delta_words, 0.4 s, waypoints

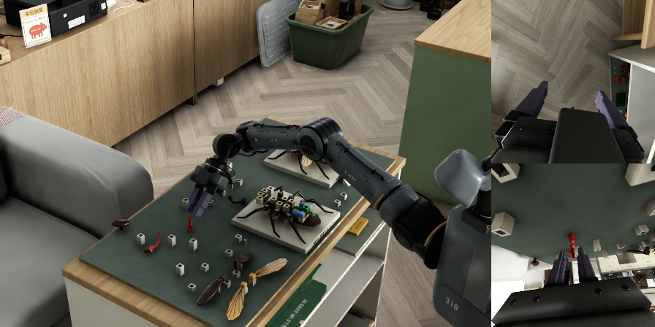R -124 1197 1629, -43 73 -53, 79 2 -61, 20. L 196 1404 931, 0 100 0, -55 0 84, 94. Base. Camera 2110, 1 54 84, 100 -2 0

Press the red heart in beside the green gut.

R left 15 down 25 near 18 tipnear 2 L near 1 B500500500
